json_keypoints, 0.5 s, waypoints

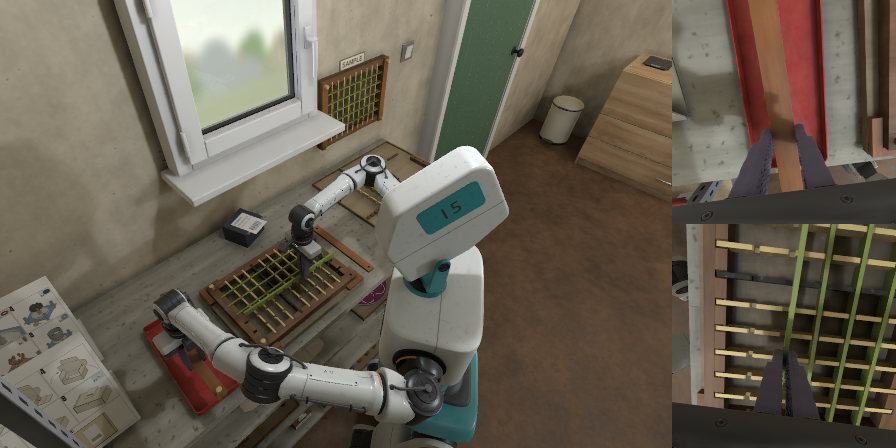R 441 -187 83, 0 0 -100, 85 -53 0, 5. L 621 209 111, 0 0 -100, -50 -87 0, 29. Base. Camera 137 623 1147, 17 -70 -69, -96 -26 2
{"right": {"points": [440.9, -186.8, 202.9, 430.4, -180.3, 82.9, 451.8, -193.7, 83.0]}, "left": {"points": [620.4, 208.4, 230.8, 608.4, 187.4, 110.7, 632.8, 230.1, 110.9]}, "base": [0.0, 0.0, 0.000]}

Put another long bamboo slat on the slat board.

{"right": {"points": [393.9, -364.9, 216.7, 389.1, -355.9, 96.7, 398.9, -373.6, 96.7]}, "left": {"points": [620.1, 207.9, 231.4, 615.4, 199.5, 111.3, 625.5, 217.1, 111.4]}, "base": [-0.2, 0.1, 0.000]}
